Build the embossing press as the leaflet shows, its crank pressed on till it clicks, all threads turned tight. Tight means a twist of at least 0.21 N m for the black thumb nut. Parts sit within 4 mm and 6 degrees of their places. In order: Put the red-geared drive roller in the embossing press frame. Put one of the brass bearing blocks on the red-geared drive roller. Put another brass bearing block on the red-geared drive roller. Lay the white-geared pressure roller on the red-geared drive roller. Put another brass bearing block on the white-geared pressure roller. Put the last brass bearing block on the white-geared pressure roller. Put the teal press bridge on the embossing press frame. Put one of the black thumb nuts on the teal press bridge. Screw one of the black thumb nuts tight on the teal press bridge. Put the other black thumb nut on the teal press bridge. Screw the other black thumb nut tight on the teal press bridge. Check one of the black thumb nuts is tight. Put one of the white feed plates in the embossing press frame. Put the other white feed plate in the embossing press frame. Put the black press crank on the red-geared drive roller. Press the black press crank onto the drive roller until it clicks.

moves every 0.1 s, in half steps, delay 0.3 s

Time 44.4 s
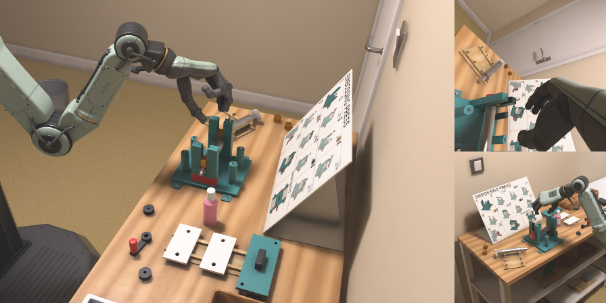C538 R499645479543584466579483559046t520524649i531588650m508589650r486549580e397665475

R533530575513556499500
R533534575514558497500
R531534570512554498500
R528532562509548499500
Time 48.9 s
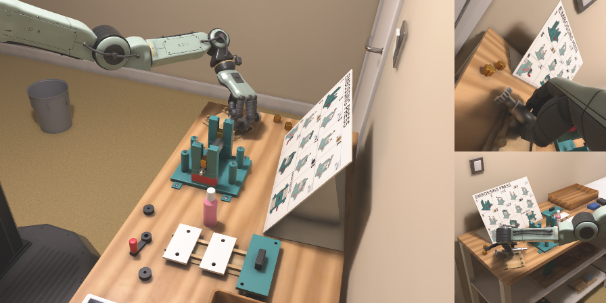C538 R518687527494596472568483428025t520533649i531577650m508578650r486549580e425625519

R500488500r500500497
R500476500r500501497
R500456500500498496500r500501497
R500436500501498492500
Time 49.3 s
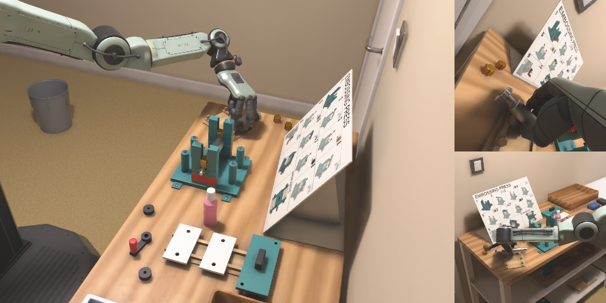C538 R518687527494596472568483428022t520535648i530576650m508577650r486549574e425625519

R496422498502496490500r500501497
R495422496502494486500
R492430492501494483500
R491434490501494483500t503537485r500501498
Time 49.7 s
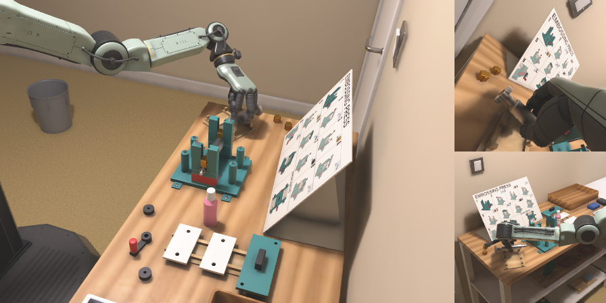C538 R518680527496596472568482429022t520535649i530576650m508577650r486550571e422629518

R490434483501492483500
R484436471499488482500
R480436461498486480500
R477440451497486481500
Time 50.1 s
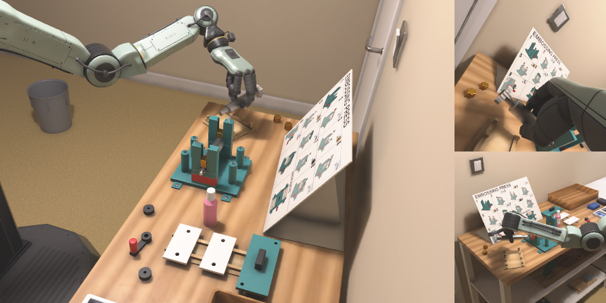C538 R518664526509596473569474432022t520535649i530576650m508577650r486551568e417638515

R473450436494484484500
R468460423490482487500
R463470408487480490500
R459478393484478497500
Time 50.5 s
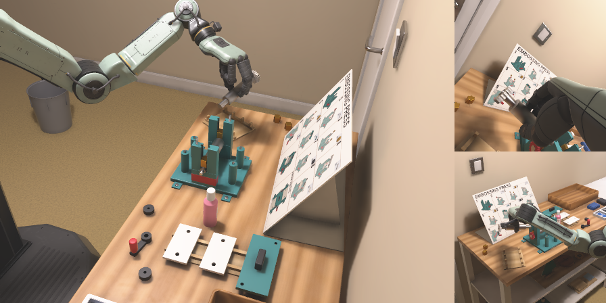C538 R515651518525593474571464440022t520535649i530576650m508577650r486551567e409648509

R457492386484478506500
R461506392487478516500
R470520413489482521500
R480530439493488521500t502537485m499483493
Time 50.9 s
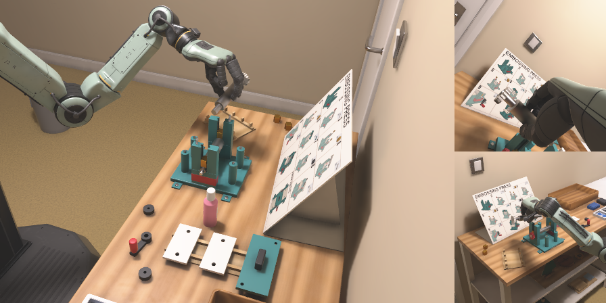C538 R507645497535589470577455456022t520535649i530576650m508577649r486551567e399661496

R488532467496494516500
R493528486
R497518497499498502500
R497508501
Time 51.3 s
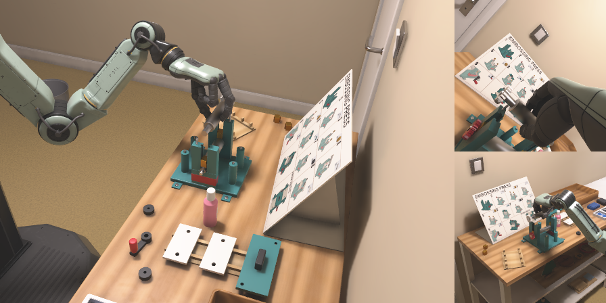C538 R500650478527591468588463471022t520535649i530576650m508577650r486551567e394666485

hold
R499496502
hold
hold
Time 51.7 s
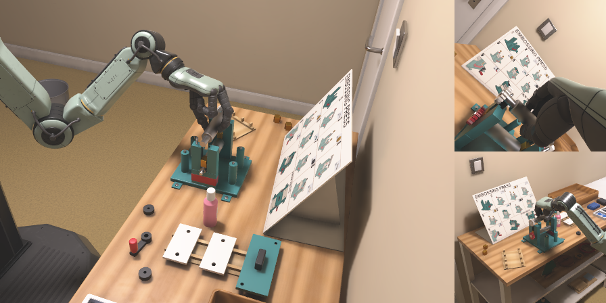C538 R499656476524591467590466473022t520535649i530576650m507577650r486551567e392667484

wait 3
R497492501
hold
hold
R498496499
hold
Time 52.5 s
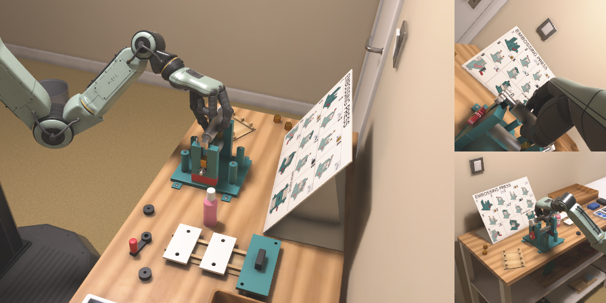C538 R499656476525591467590466473022t520535649i530576650m507577650r486551567e392667484

R497498501
R497500501
R499502502503498499500
R500504500t501537485m500483493
R498504499
R497506501
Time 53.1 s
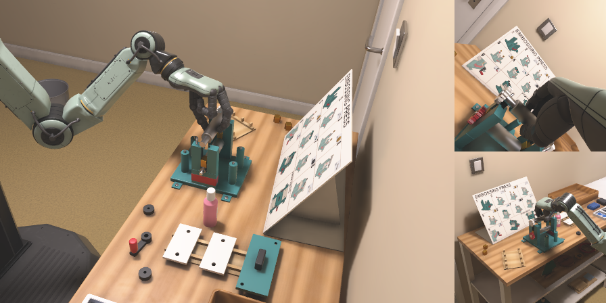C538 R499656476525591467590466473022t520535649i530576650m507577650r486551567e391667484

R497510501
R497518501
R498522499
R498524499
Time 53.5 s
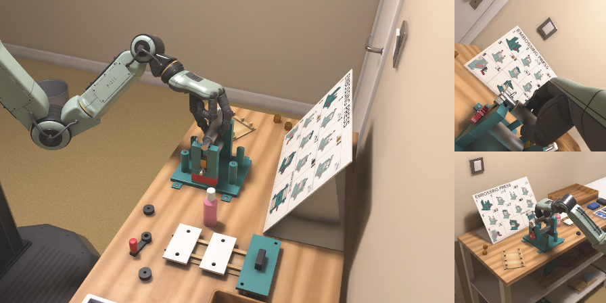C538 R499658476525591468590466473022t519535649i530576650m508577650r486551567e390668483

R497522501
R499516502
R499510502
hold
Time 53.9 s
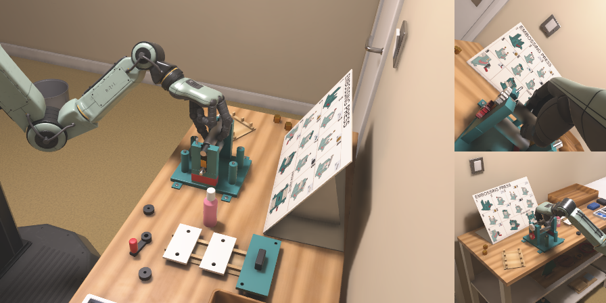C538 R499664476525591468590466473022t519535648i530576650m508577650r486551567e387669482

R497498501
hold
hold
hold
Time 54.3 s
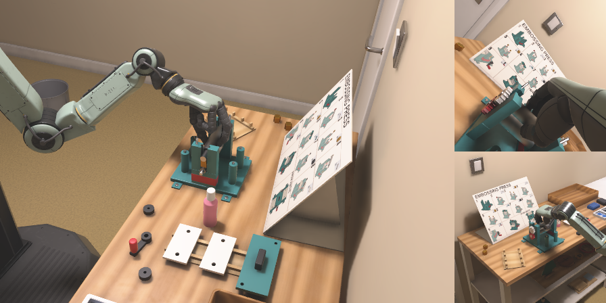C538 R499667476525591468590466473022t519535648i530576650m508577650r486551567e385670482

Rt513489500i500507499m501508499r499499507
Rt513483499m501507498
Rt513479499i500507499m501507498r499499507
R500504500t508488499i500509500m500510500r499500507
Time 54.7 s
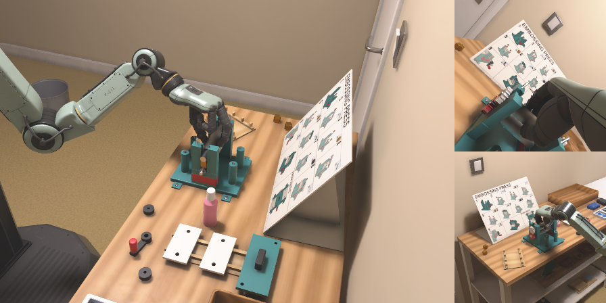C538 R499667476525591468590466473022t519535649i530576650m508577650r486551567e385670482

Rt499503501i499504501m498506502r499500507
Rt495510501i498501501m497503502r499501508
Rt494510501r500501508
Rt496506500i498499500m498499500r500502508
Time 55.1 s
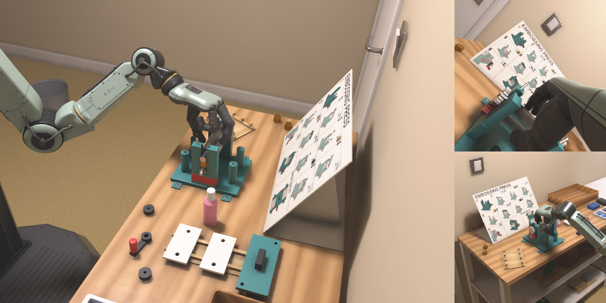C538 R499667476525591468590466473051t534516648i530586649m509588648r485550577e385670482

Rr500502508
Rt499501500r500503508
Rr500503508
Rr500504508
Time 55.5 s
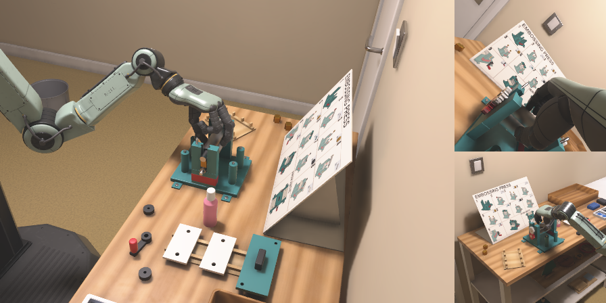C538 R499667476525591468590466473041t528527649i528585650m506589650r485551588e385670482

Rr500505508
R500496500r500505508
R498492499r500506508
R497480503r500506508
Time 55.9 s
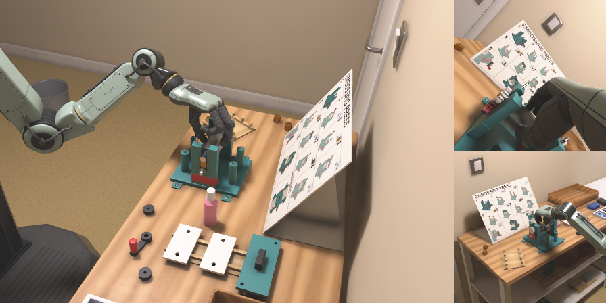C538 R499667476525591468590466473040t528527649i527585650m505588650r484555598e385670482

R496468505r500507507
R494456508r500505506
R495446511498498499500r500503505
R500442515496494500500r500501505
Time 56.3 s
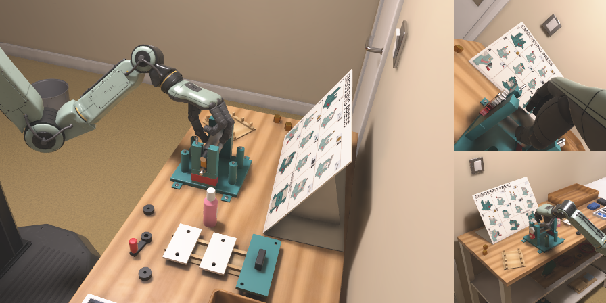C538 R499664477525591468590466473040t528527649i527585650m505588650r484563608e386670482

R510444524495488502500r500501504
R528452540488476502500r500501504
R547462557482462501500r500501504
R562480570476452501500r500501504
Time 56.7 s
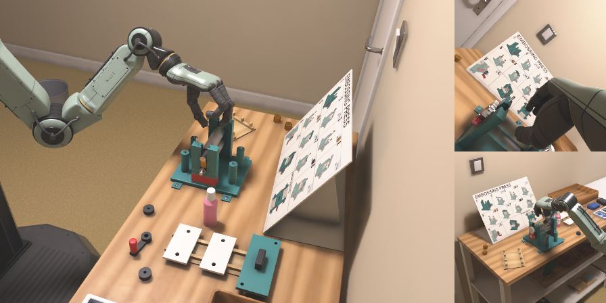C538 R498652479527591467591465477040t528527649i527585650m505588650r485567615e391667484

R570500575474444500500r500502504
R574518577474442500500r500502504
R576530578474440500500r500502504
R577540579474440500500r500502504
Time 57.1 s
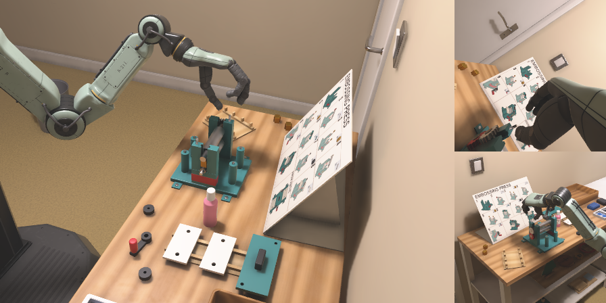C538 R510645492536586463593466511040t528528649i527585650m505588650r485568621e399663488

R576546576474440500500r500502504
R573550573474442500500r500502504
R569552568476444501500r500502504
R561550561480450500500r500502504
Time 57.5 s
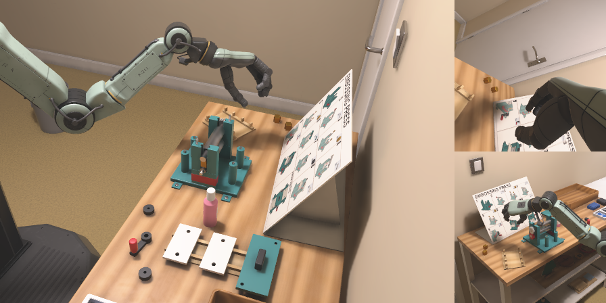C538 R528652510551578465578475557040t528528649i527585650m505588650r485571626e405658489

R553550553483456499500r500502504
R549550547485460500500r500503504
R544550539487468501500r500503504
R539550530489474500500r500503504
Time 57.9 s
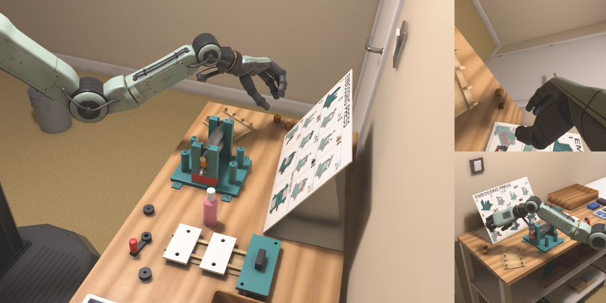C538 R543662525563573473550489586040t528528649i527585650m505588650r485574631e415650491

R532550522494478499500r500503504
R524544510496486500500r500504503
R516536503r500504503
R509522499500498500500r500504503
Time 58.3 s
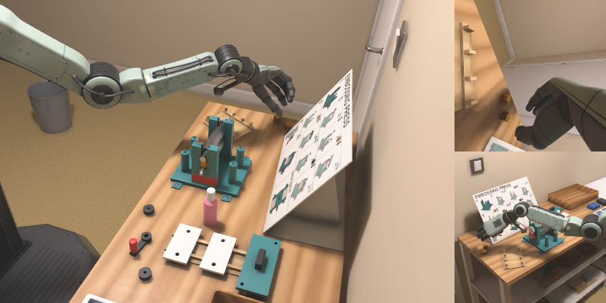C538 R553673533568571480529499596040t528528649i527585650m505588650r485578637e425640493

R503510499r500503503
Rr499503503
Rr499504503
Rr500504503
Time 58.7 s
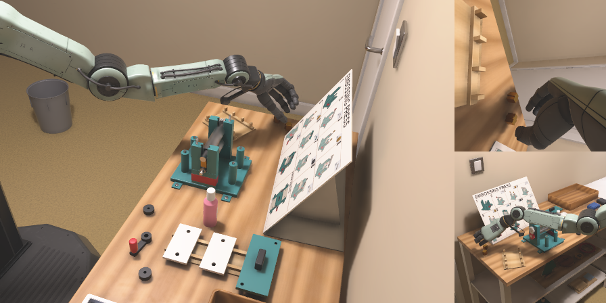C538 R556679534568571482525501597040t528528649i527585650m505588650r484583641e429634493

Rr500503502
Rr500502501
hold
R500500500
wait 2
R503506499
R505512498500498500500
R506520496500496500500
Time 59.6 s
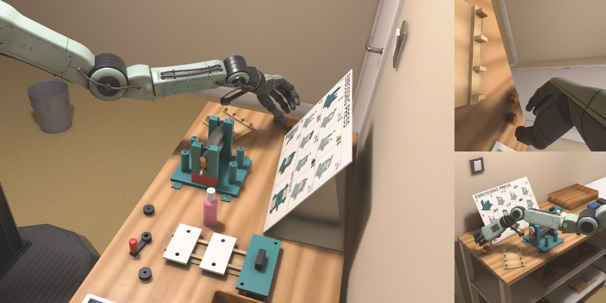C538 R556680534568571482525500597040t527527649i527585650m505588650r484589645e429634493

R508528497502496501500
R510528498
R510522498
R507516499
